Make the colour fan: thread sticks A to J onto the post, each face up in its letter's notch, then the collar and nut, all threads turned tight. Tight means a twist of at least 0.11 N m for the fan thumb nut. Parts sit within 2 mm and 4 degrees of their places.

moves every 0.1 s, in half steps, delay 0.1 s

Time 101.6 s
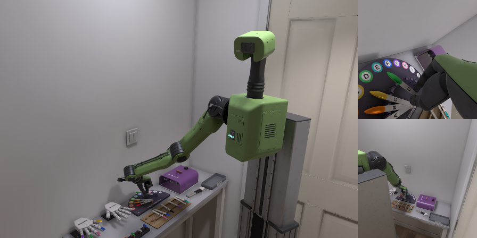C516 R456715593529596503528489595001t515535624i516557625m506544572r490540564e501639565

hold
hold
hold
hold
R500504500500502500500
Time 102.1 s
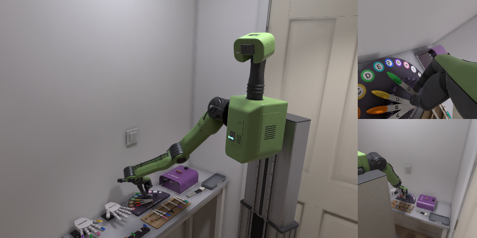C516 R456716593529596503528489595001t515535624i516557625m506544572r490540564e501639565

R502508499500504500500
R502508499
R502508499
R501506502498500501500
R500506500
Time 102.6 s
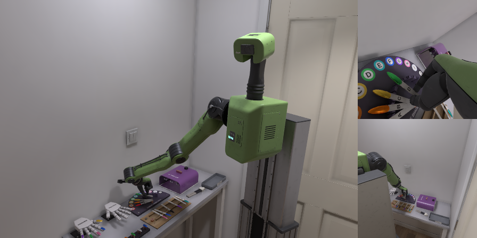C516 R456717593529596502530489595001t515535624i516557625m506544572r490540564e500639564

R500504500
R500504500
R500502500
hold
hold
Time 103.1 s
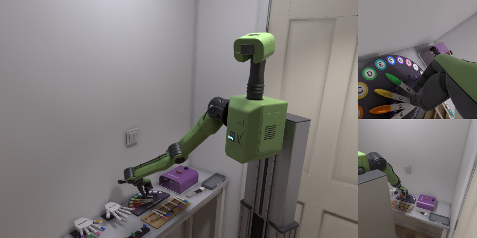C516 R456718593529596501530490595001t515535624i516557625m506544572r490540564e499638564

R500500500
hold
hold
R500500500
hold
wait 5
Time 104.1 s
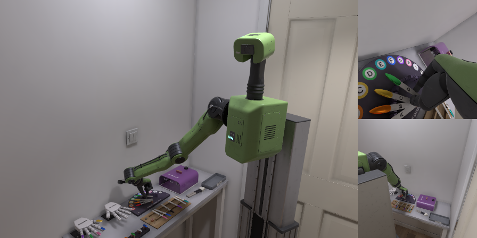C516 R456719593529596501530490595001t515535624i516557625m506544572r490540564e499638564

R501500502
hold
R499500502
R498500499501500502500
hold
R501500496500500500500
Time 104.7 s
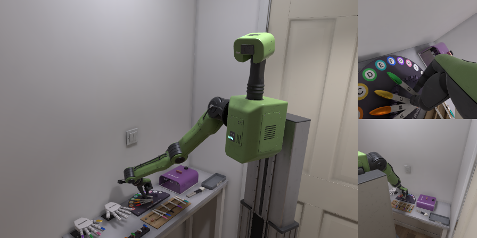C516 R455719594528596501530490595001t515535624i516557625m506544572r490540564e499638564

hold
R502500499
R502500501
R503500503
R501498502
